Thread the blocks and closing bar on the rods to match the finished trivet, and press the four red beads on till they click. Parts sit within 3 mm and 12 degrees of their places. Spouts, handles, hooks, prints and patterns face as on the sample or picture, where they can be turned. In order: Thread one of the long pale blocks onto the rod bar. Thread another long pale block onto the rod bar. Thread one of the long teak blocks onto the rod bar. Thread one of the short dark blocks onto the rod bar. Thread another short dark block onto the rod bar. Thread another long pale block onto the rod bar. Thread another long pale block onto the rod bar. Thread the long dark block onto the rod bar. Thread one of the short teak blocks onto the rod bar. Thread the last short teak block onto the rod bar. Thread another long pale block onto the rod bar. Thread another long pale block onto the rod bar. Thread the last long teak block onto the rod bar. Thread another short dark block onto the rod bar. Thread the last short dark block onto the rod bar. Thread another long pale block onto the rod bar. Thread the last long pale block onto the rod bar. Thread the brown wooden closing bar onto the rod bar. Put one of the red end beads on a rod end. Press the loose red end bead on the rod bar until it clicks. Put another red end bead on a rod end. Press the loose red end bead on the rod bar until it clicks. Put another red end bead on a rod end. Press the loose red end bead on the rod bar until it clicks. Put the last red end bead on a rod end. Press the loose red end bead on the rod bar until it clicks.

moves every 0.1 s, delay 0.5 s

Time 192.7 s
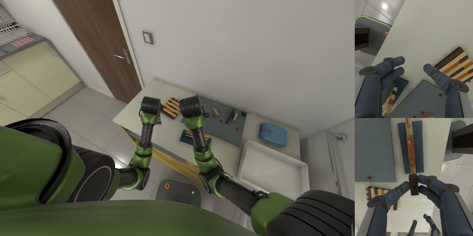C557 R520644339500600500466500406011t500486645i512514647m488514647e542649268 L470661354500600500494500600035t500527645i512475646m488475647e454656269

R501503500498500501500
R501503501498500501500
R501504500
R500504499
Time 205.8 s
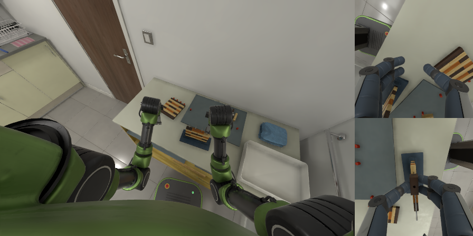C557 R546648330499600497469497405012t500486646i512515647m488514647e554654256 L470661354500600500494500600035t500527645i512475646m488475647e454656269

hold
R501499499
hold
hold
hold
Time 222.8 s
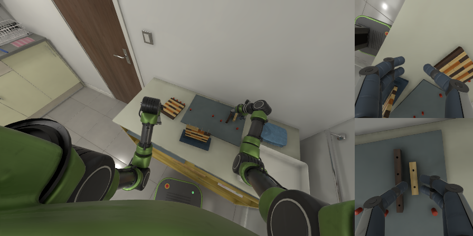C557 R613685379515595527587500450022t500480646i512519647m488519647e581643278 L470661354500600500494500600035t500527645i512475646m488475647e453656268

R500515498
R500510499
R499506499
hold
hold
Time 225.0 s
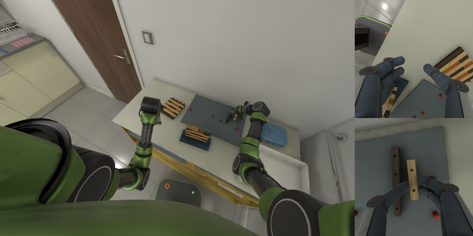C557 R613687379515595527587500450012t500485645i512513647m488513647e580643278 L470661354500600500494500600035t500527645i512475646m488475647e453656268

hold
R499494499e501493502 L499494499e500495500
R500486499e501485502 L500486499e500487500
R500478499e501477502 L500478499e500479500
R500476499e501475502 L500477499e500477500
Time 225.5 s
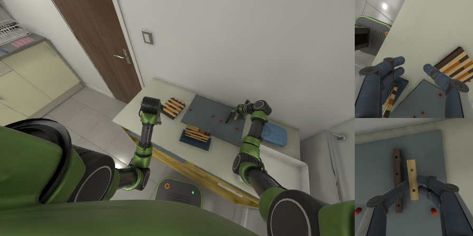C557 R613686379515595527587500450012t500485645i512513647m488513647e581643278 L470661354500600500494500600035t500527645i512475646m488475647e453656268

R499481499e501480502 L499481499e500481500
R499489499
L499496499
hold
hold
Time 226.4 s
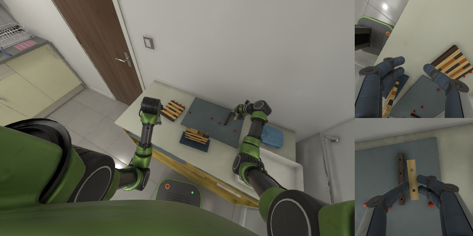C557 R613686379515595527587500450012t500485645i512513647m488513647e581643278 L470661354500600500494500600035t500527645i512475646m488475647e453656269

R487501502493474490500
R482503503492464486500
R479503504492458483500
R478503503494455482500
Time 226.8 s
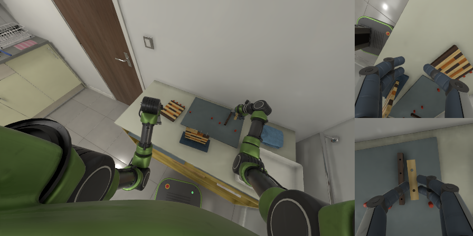C557 R613686379515595526588499452012t500485645i512513647m488513647e581642279 L470661354500600500494500600035t500527645i512475646m488475647e453656269

R479502503497454481500
R479502502500454481500
R480502502502453482500
R480502501504452484500
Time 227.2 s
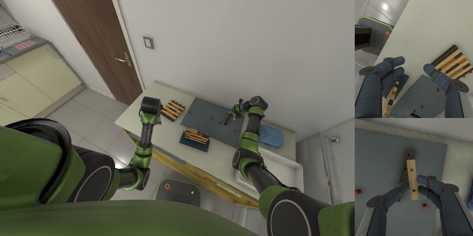C557 R607687380520595525598482490012t500485645i512513647m488513647e580639284 L470661354500600500494500600035t500527645i512475646m488475647e453656268

R481501500506451486500
R481501499506450487500
R482500497506448489500
R483499495505447491500
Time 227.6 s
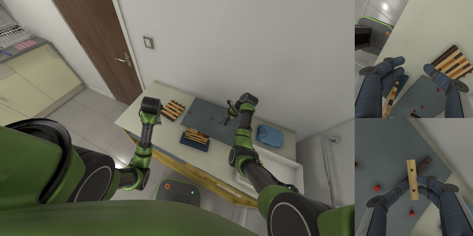C557 R600688381524590537581460543012t500485645i512513647m488513647e575639286 L470661354500600500494500600035t500527645i512475646m488475647e453656268

R483498493504446493500
R482497492503446494500
R481494491501446494500
R481491489499446494500
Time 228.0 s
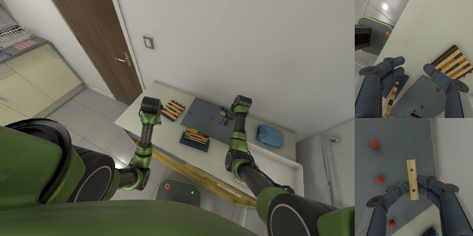C557 R594688382510583555535446576012t500485645i512513647m488513647e571643281 L470661354500600500494500600035t500527645i512475646m488475647e453656268

R480488487498446493500
R478486485497446493500
R477483484496446492500
R475480482496446490500
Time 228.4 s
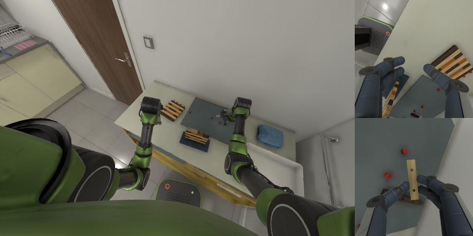C557 R587688379479581554477442578012t500485645i512513647m488513647e571644280 L470661354500600500494500600035t500527645i512475646m488475647e453656269

R473476480496446488500
R471474478496447487500
R469471476496447486500
R467468473497448485500
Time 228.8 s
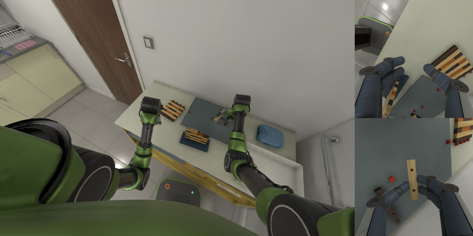C557 R579683374457585530429448547012t500485645i512513647m488513647e570642283 L470661354500600500494500600035t500527645i512475646m488475647e453656268

R464465469498448483500
R461463465499448481500
R457462460499450480500
R455462455500453480500
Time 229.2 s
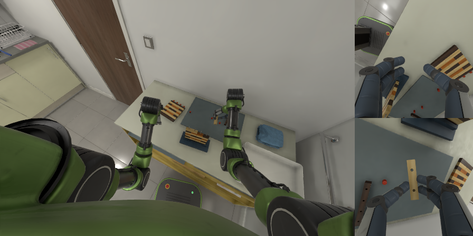C557 R569675366462593498408462493012t500485645i512513647m488513647e564642284 L470661354500600500494500600035t500527645i512475646m488475647e453656268

R455467451501458480500
R458474449501464482500
R466484455501473485500
R475492465500482489500
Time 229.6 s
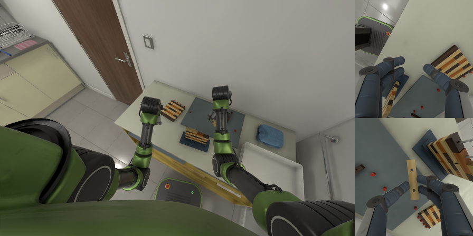C557 R556662354492598481424482438012t500485645i512513647m488513647e554646278 L470661354500600500494500600035t500527645i512475646m488475647e453656268

R486498479500490494500
hold
hold
hold
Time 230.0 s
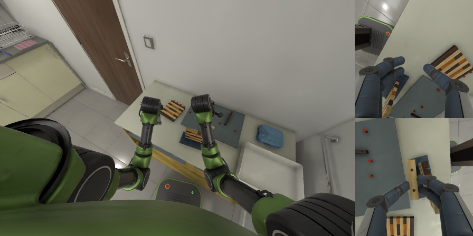C557 R542652338523596487458498409012t500485645i512513647m488513647e547651265 L470661354500600500494500600035t500527645i512475646m488475647e454656269

hold
hold
R500501498
R500503498
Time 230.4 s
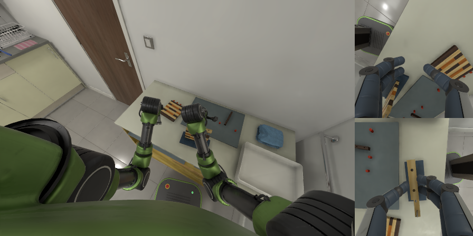C557 R539652333529595489466500406012t500485645i512513647m488513647e546652261 L470661354500600500494500600035t500527645i512475646m488475647e454656269

R501505498499501500500
R501505499
R501505499
R500505499
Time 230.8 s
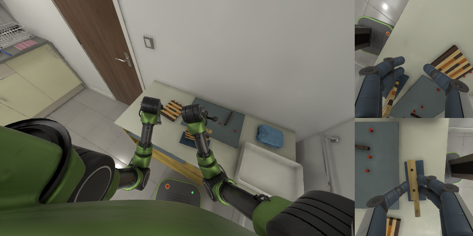C557 R539652332529595489466500406012t500485645i512513647m488513647e546652261 L470661354500600500494500600035t500527645i512475646m488475647e454656269

R500505498
R500504498
R500504499
R500504499
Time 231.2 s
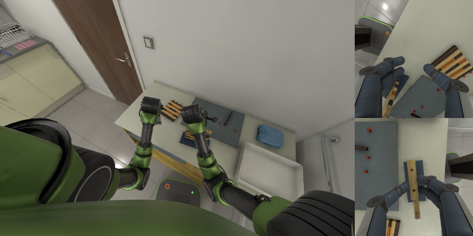C557 R539654332529595488465499406012t500485645i512513647m488513647e546652260 L470661354500600500494500600035t500527645i512475646m488475647e454656269

R500503499
hold
hold
hold
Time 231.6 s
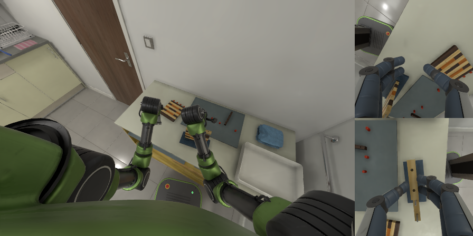C557 R539655332529595488465499406012t500485645i512513647m488513647e547652259 L470661354500600500494500600035t500527645i512475646m488475647e454656269

hold
R501500499
hold
hold
hold
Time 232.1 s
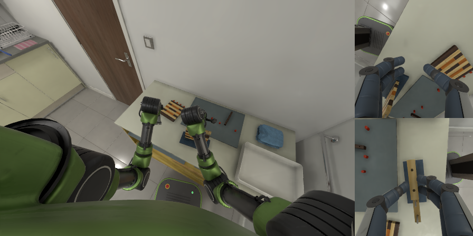C557 R539656332529595488465499406012t500485645i512513647m488513647e547653258 L470661354500600500494500600035t500527645i512475646m488475647e454656269

R502509498500500498500
R502518498500500497500
R501524498499500496500
R501522499499500496500
R501515499
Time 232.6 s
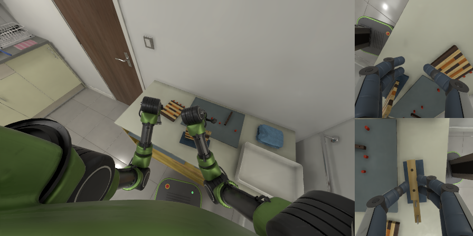C557 R539656332529595488465499406012t500485645i512513647m488513647e547653258 L470661354500600500494500600035t500527645i512475646m488475647e454656269

R501507499500500498500t500504499m500495498
hold
hold
hold
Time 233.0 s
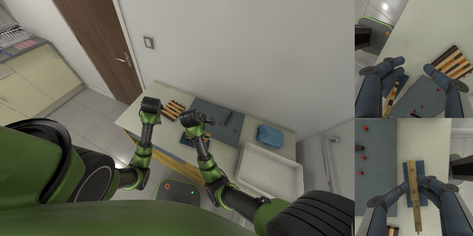C557 R539663332533593487465499406012t500485645i512513647m488513647e548654255 L470661354500600500494500600035t500527645i512475646m488475647e454656269

Rt500502499i500498499m500498499
Rt500501500i500500501m500500501
Rt500499500i500502500m500502500
Rt500497500i500503500m500503500
Rt500496500i500504500m500504500
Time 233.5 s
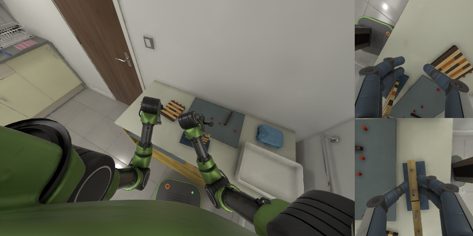C557 R540665332535593487465500406013t500484646i512514647m488514647e549654255 L470661354500600500494500600035t500527645i512475646m488475647e454656269

Rt500492500i500509500m500508500
Rt500492500i500509500m500509500
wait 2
Rm500502500
R500493499
R500482498
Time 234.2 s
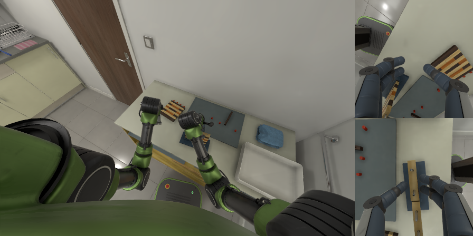C557 R540665332535593487465500406028t500476646i512522647m488521647e548654255 L470661354500600500494500600035t500527645i512475646m488475647e454656269

R505469500501502501500
R514460503503506502500
R529466511505514504500
R545483521507525506500
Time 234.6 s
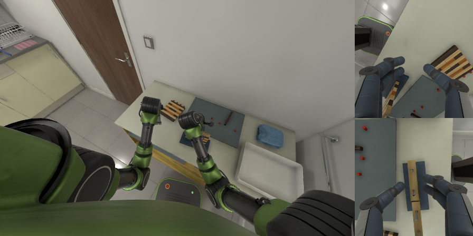C557 R540665332535593487465500406034t500474646i512525647m488525647e548654255 L470661354500600500494500600035t500527645i512475646m488475647e454656269

R556505530508536507500
R559522536508543507500
R556533539507545506500
R552538540507546505500
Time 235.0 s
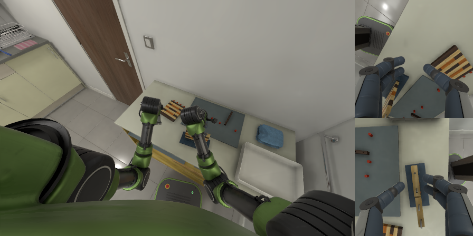C557 R544653334531594488458502409035t500474646i512525647m488525647e547652261 L470661354500600500494500600035t500527645i512475646m488475647e454656269

R550541540507546504500
R548543539507546503500
R548545538508545502500
R548545537508543501500
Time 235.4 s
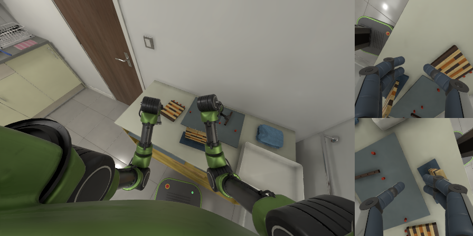C557 R563658346516598484421503439035t500474646i512525647m488525647e552649271 L470661354500600500494500600035t500527645i512475646m488475647e453656269

R548545537509542499500
R546545536509541498500
R541540532508536498500
R532532525506529498500
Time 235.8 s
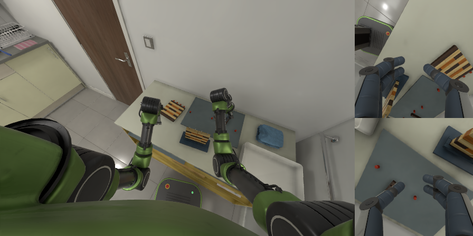C557 R580674361502599487400501491035t500474646i512525647m488525647e559643283 L470661354500600500494500600035t500527645i512475646m488475647e454656268

R520520515504519498500
R510509506503510499500
hold
R500500499
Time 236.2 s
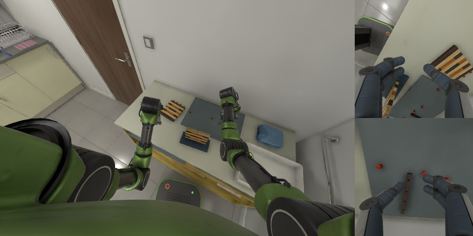C557 R594688373499600495407501536035t500474646i512525647m488525647e565635294 L470661354500600500494500600035t500527645i512475646m488475647e453656268

hold
hold
hold
R499506499t500505500i500494500m500494500
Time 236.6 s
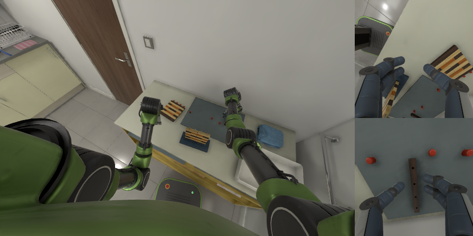C557 R601695378500600500417500556035t500474646i512525647m488525647e571624304 L470661354500600500494500600035t500527645i512475646m488475647e453656268

R498513498
R498516498t500505500i500494500m500494500
R499514498500500499500t500505500i500493500m500494500
R499509499t500505500i500494500m500494500
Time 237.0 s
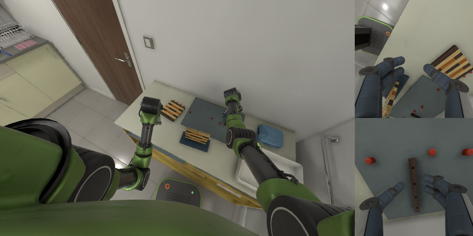C557 R601695379500600500417500556035t500474646i512525647m488525647e571624304 L470661354500600500494500600035t500527645i512475646m488475647e453656268

R499505499t500505500i500493500m500494500
R500502499500500500500t500505500i500493499m500494500
Rt500505500i500493499m500494500
Rt500501499i500498499m500499499
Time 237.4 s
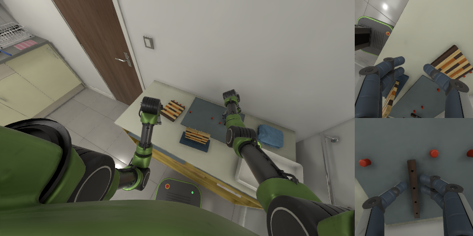C557 R601700378500600500417500556022t500480646i512518647m488519647e571622305 L470661354500600500494500600035t500527645i512475646m488475647e453656268

Rt500505498i500496498m500497498
Rm500496498
hold
hold
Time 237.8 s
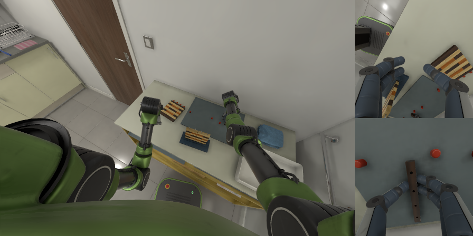C557 R601702379500600500417500556012t500484646i512512647m488513647e571621307 L470661354500600500494500600035t500527645i512475646m488475647e453656268

R499497498m500497499
R499489498
R498478498500499500500
R492463494500494500500
R484452488500487500500
R471449480500476500500
